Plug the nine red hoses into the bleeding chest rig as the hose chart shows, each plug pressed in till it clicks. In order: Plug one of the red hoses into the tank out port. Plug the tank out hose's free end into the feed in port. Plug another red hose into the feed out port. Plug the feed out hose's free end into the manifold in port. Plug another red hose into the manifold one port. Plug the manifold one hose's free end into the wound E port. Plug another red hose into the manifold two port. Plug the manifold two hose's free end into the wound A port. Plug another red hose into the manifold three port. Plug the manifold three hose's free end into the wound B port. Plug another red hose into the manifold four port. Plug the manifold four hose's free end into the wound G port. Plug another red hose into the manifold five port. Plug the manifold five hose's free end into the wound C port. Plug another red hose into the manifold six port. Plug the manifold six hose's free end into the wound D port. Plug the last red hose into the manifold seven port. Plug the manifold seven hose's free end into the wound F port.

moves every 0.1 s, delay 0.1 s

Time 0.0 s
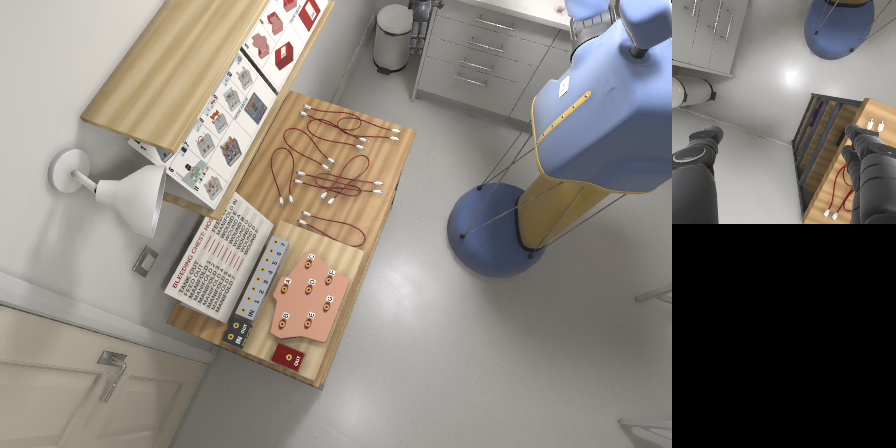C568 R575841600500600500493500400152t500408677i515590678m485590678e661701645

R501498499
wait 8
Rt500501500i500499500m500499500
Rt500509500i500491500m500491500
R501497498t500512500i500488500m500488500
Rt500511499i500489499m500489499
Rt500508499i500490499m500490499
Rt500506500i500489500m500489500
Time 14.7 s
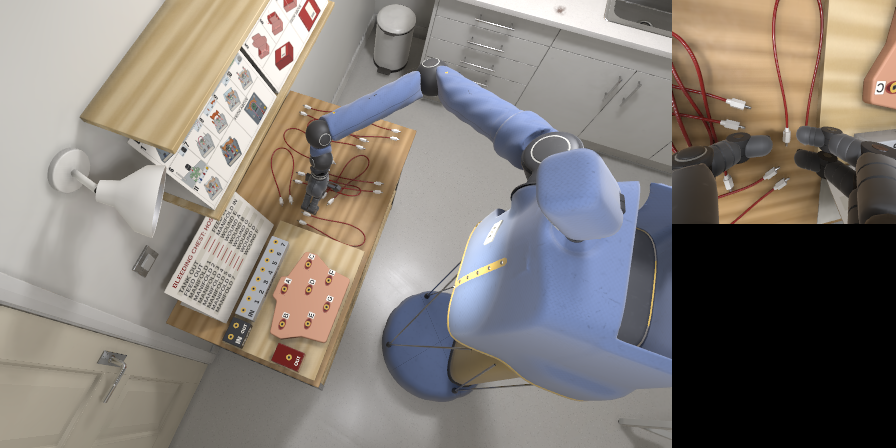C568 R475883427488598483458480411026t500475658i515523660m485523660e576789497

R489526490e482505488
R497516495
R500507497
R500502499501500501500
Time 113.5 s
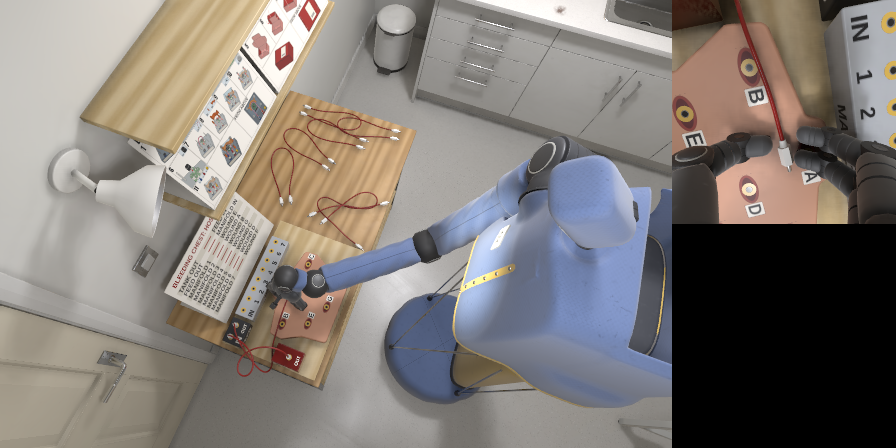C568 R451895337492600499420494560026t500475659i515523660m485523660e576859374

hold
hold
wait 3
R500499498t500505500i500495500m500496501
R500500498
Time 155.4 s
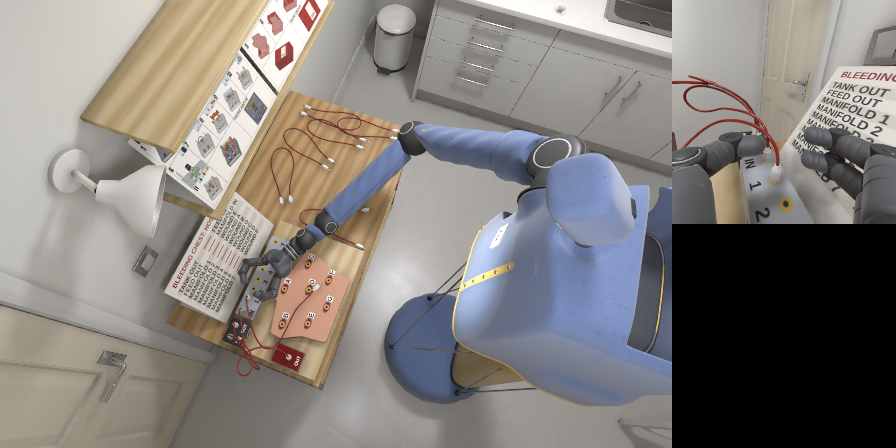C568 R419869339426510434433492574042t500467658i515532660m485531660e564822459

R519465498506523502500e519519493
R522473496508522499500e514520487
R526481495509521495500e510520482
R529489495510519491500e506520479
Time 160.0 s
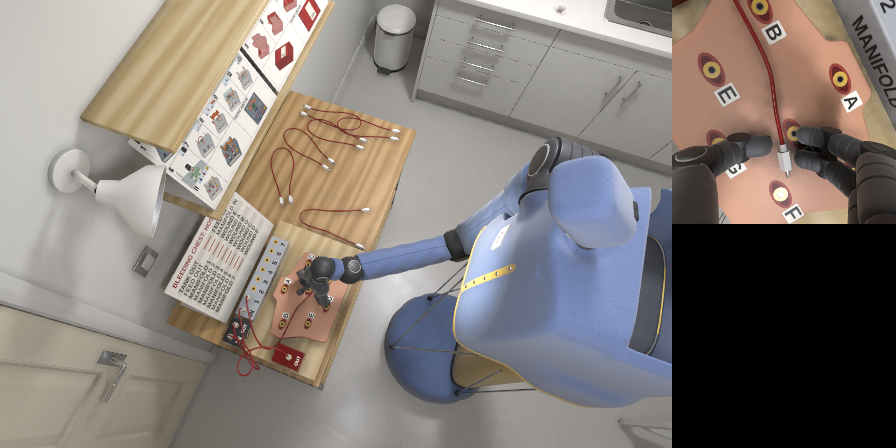C568 R474895344484599497443493582025t500475658i515523660m485523660e604868379

hold
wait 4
R500499498
hold
hold
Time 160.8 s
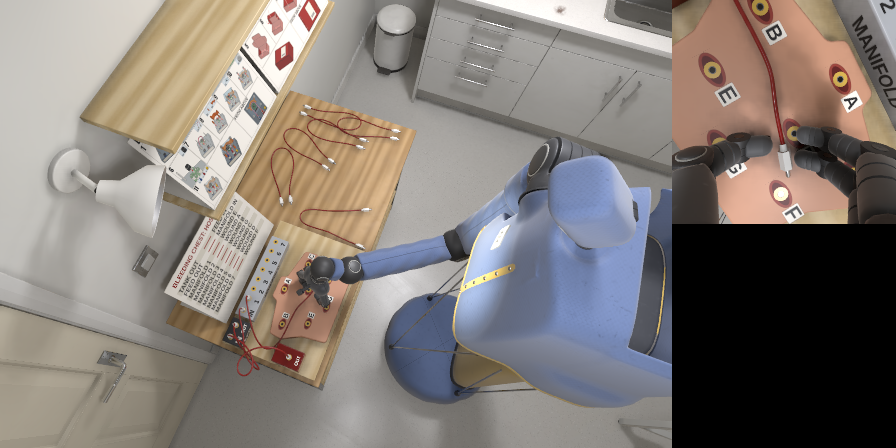C568 R474895343484599497443493582025t500475658i515523660m485523660e604869379

hold
R502500500t500505500i500495500m500495500
R503500501
Ri500495500m500495500
R501500499t500503500i500495500m500496500
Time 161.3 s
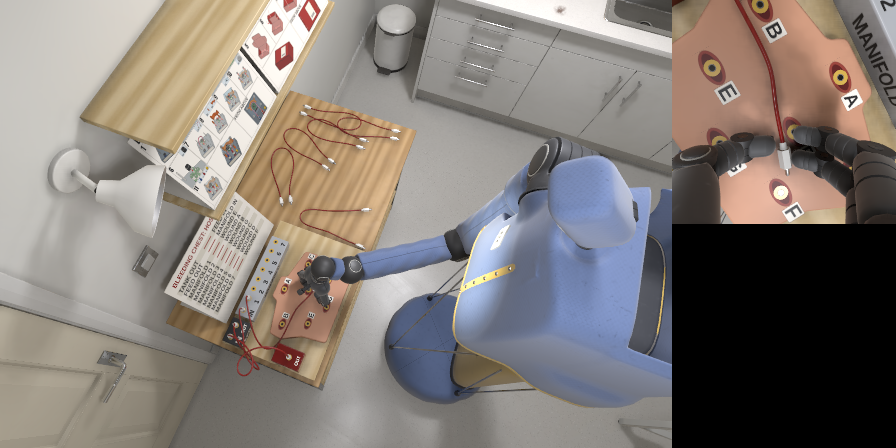C568 R475895344484599497443493582017t500480658i515519660m485519659e605869379

Ri500495500m500496501
Rt500503500i500495500m500496501
Rt500499500i500495500m500501501
R501501499i500495500
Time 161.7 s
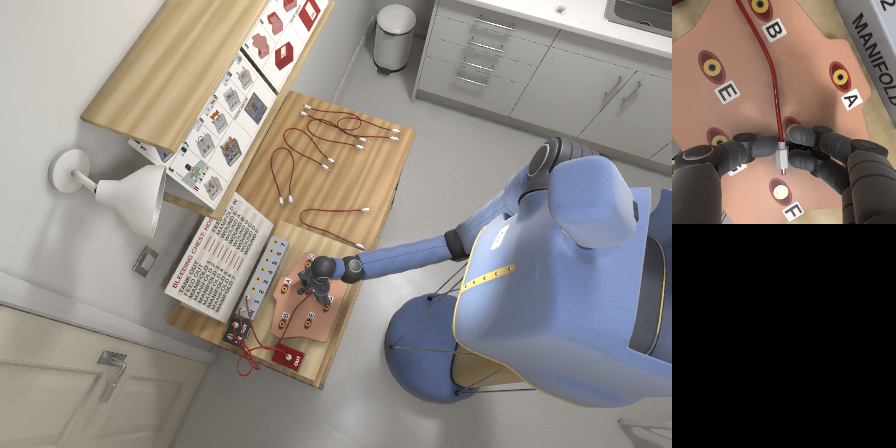C568 R475895344484599497443493582010t500482659i515513660m485516660e605869379

Ri500495500
Rt500502499i500499499m500499500
Rt500507497i500497497m500495498
Rt500511495i500494496m500492497
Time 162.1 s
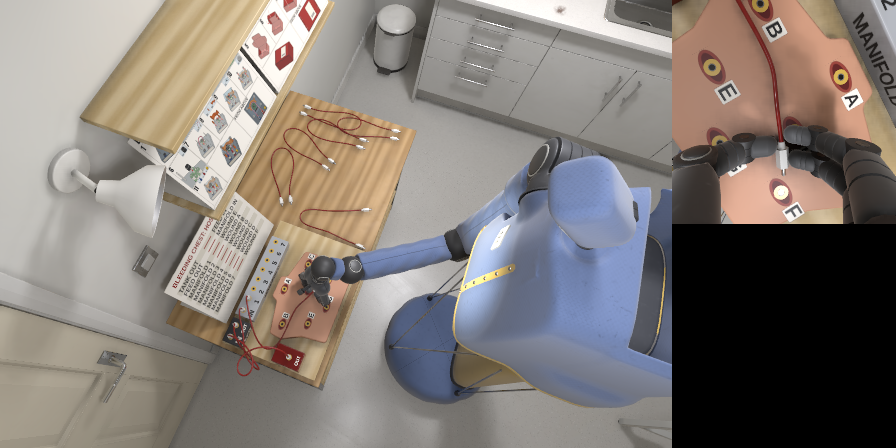C568 R475895344484599497442493582008t500481658i515509660m485516659e605869379

R501498499t500510495i500493496m500491496
R501495499t500509496i500493497m500491497
R500492499t500509496m500490496
R500491499t500507497i500496498m500492497
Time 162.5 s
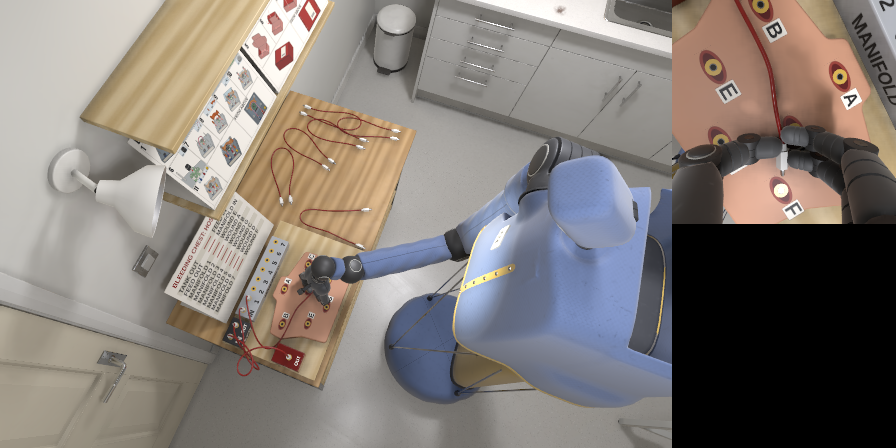C568 R475894344484599497443493582001t500487656i515506658m485514659e605869379

R500490499t500508497i500495498m500491497
R501491499t500508496i500494497
R501494499m500490496
Rt500509495i500493496m500489495
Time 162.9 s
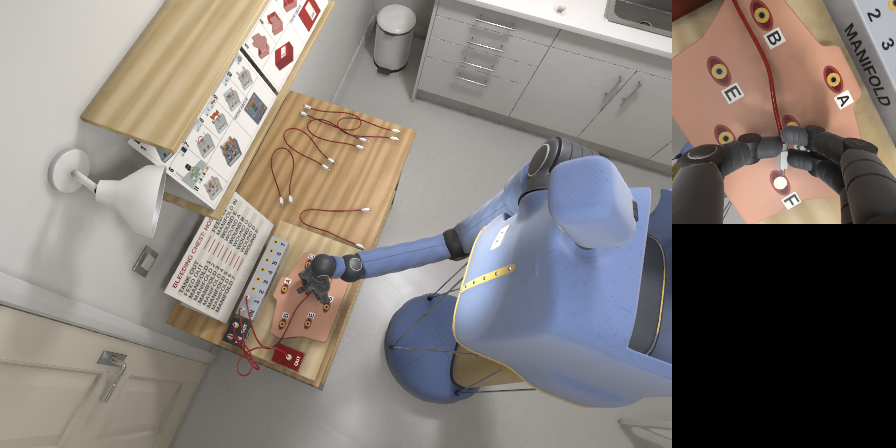C568 R475890344484599497443493582000t500487657i515506659m485514660e603868380

hold
R500499498t500510495i500493496
Rm500489495
Ri500492496
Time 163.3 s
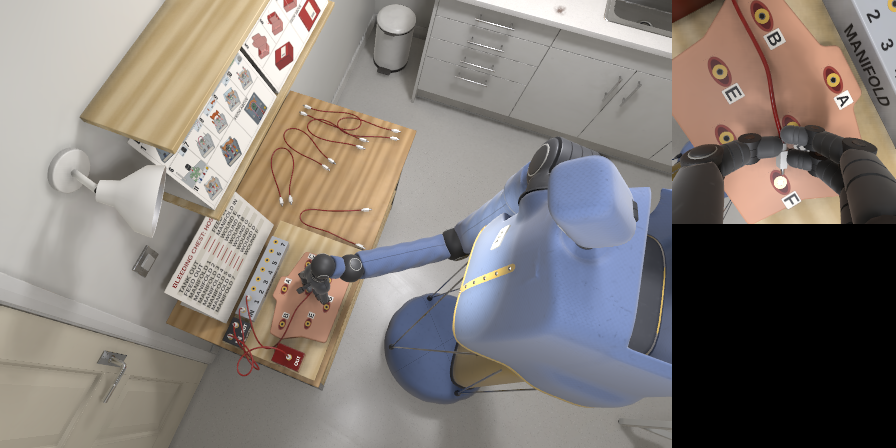C568 R475890344484599497443493582000t500487657i515505659m485514660e603868380

Rt500511494m500488494
R501497499
R501495499
R500490498499500501500
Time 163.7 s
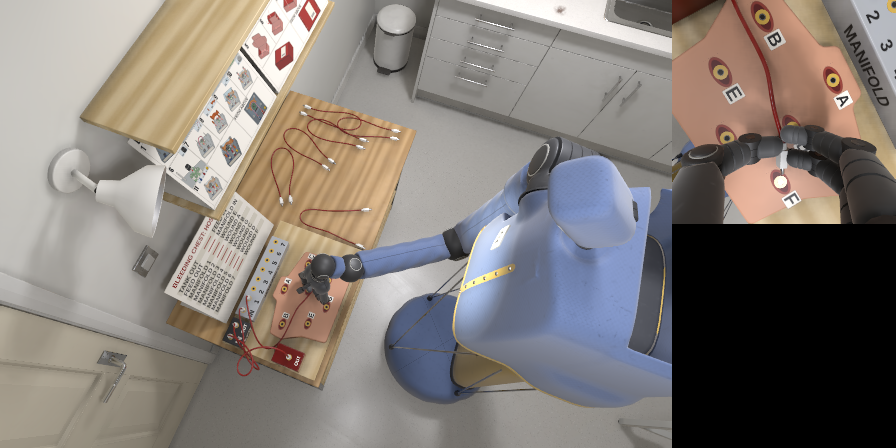C568 R475890344484599497443493582000t500487658i515505660m485514661e603868380

R500484496499500503500i500491495
R500484489499503510500
R499489483497506518500
R500492479495507524500
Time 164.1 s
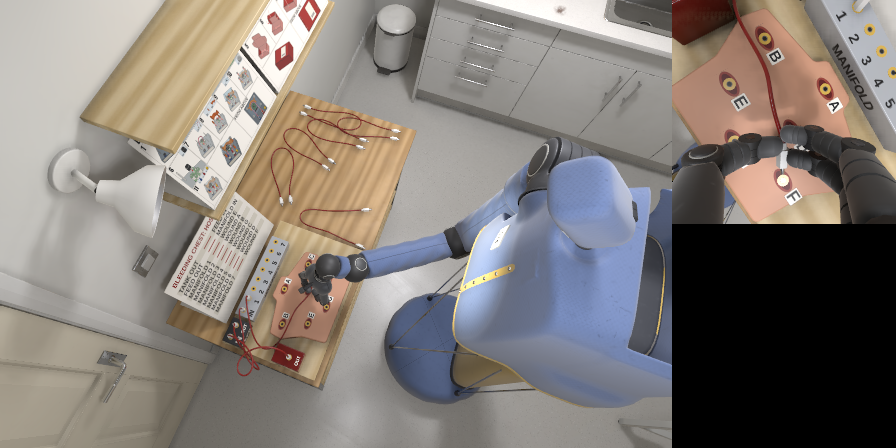C568 R474884341473596495446489584000t500487658i515505660m485513661e604868381

R500493477493507526500
R500492476492506526500
R500488474491505526500
R500485475490504526500
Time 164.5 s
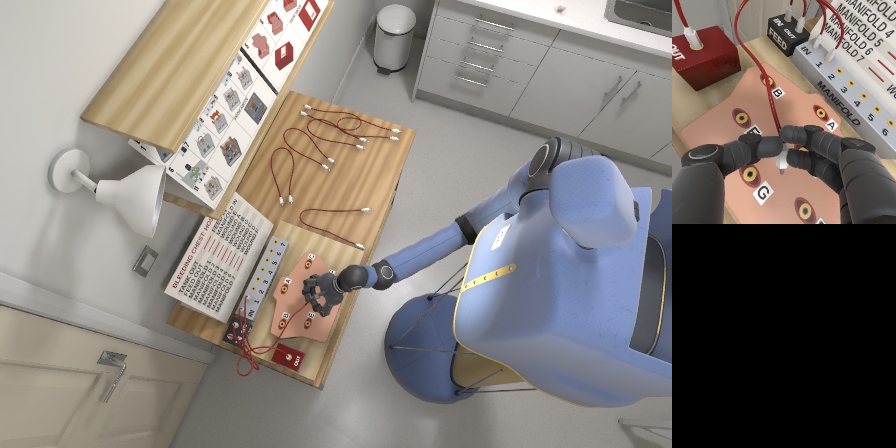C568 R473880331440579491461480590000t500487658i515505660m485513660e617869395

R501483474489503526500
R502483476488504526500e541502496
R502483481487505525500e535500500
R501487485486505524500
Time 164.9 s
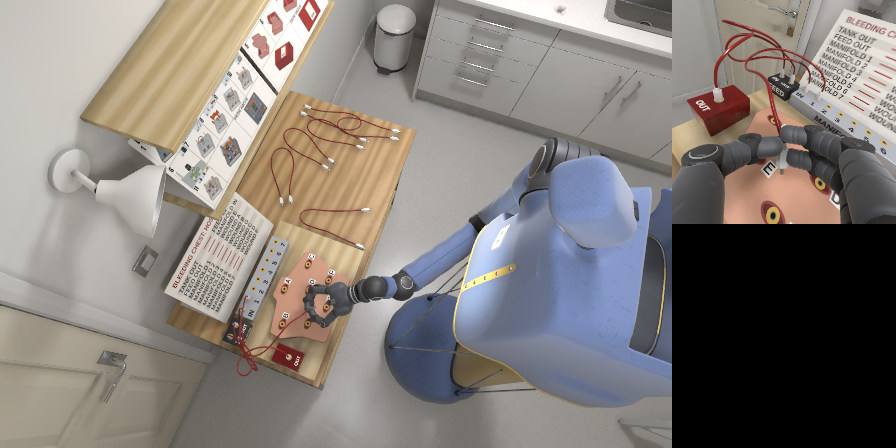C568 R472873322418555485471483594000t500487658i515505660m485513660e631870397

R499492488485505524500
R497502487485504521500
R496515485486503518500
R495525487491502512500
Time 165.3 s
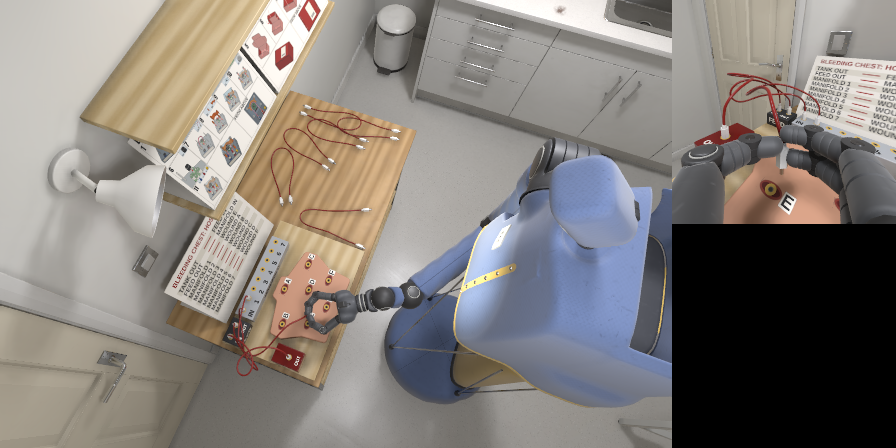C568 R470870316403519483483498598000t500487658i515505660m485513660e642870395

R495531492496501506500e498501495
R496525496
R498515499
R500506499
